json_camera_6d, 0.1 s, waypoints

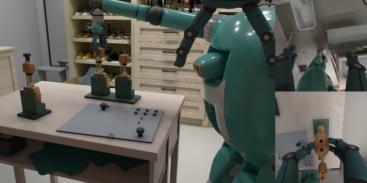R -201 -214 1347, -1 95 31, 34 -29 90, 33, tips 0 -25 145, 12 25 147, -12 25 147. L 141 -47 423, 0 95 30, -87 -15 47, 126, tips 0 75 145, 12 -74 147, -12 -74 147. Base. Camera 466, 0 -95 -31
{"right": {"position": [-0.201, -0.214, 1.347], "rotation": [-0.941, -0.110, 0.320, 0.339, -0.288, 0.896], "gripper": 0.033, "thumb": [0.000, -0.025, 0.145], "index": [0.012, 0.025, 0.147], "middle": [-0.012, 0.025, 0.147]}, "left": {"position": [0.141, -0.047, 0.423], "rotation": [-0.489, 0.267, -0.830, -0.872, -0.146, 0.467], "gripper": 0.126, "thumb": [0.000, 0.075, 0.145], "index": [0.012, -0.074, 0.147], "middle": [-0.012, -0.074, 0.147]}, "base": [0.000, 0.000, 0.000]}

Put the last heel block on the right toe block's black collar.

{"right": {"position": [-0.201, -0.203, 1.351], "rotation": [-0.950, -0.100, 0.296, 0.312, -0.288, 0.905], "gripper": 0.019, "thumb": [0.000, -0.009, 0.139], "index": [0.012, 0.012, 0.143], "middle": [-0.012, 0.012, 0.143]}, "left": {"position": [0.142, -0.048, 0.423], "rotation": [-0.494, 0.265, -0.828, -0.870, -0.151, 0.470], "gripper": 0.126, "thumb": [0.000, 0.075, 0.145], "index": [0.012, -0.074, 0.147], "middle": [-0.012, -0.074, 0.147]}, "base": [0.000, 0.000, 0.000]}
